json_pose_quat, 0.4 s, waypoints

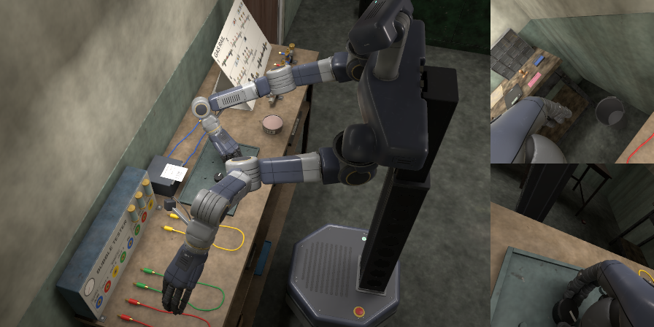R 504 -42 26, 0 0 -100, -86 50 0, 26, tips 16 27 124, 24 68 125, 7 67 125, -10 40 63, -21 39 57. L 451 611 341, 0 -1 -100, -41 -91 1, 96, tips 15 12 123, 21 -106 124, 4 -106 125, -13 -107 122, -28 -104 102. Base. Camera 166 1071 1428, 16 -61 -78, -98 -21 -3
{"right": {"position": [0.504, -0.042, 0.026], "rotation": [0.000, -0.498, 0.867, -0.001], "gripper": 0.026, "thumb": [0.016, 0.027, 0.124], "index": [0.024, 0.068, 0.125], "middle": [0.007, 0.067, 0.125], "ring": [-0.010, 0.040, 0.063], "little": [-0.021, 0.039, 0.057]}, "left": {"position": [0.451, 0.611, 0.341], "rotation": [0.003, 0.978, -0.209, 0.000], "gripper": 0.096, "thumb": [0.015, 0.012, 0.123], "index": [0.021, -0.106, 0.124], "middle": [0.004, -0.106, 0.125], "ring": [-0.013, -0.107, 0.122], "little": [-0.028, -0.104, 0.102]}, "base": [0.000, 0.000, 0.000]}

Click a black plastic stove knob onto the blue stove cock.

{"right": {"position": [0.501, -0.055, 0.064], "rotation": [0.000, -0.467, 0.884, -0.002], "gripper": 0.011, "thumb": [0.019, 0.056, 0.114], "index": [0.022, 0.053, 0.121], "middle": [0.005, 0.052, 0.120], "ring": [-0.010, 0.040, 0.060], "little": [-0.020, 0.040, 0.055]}}
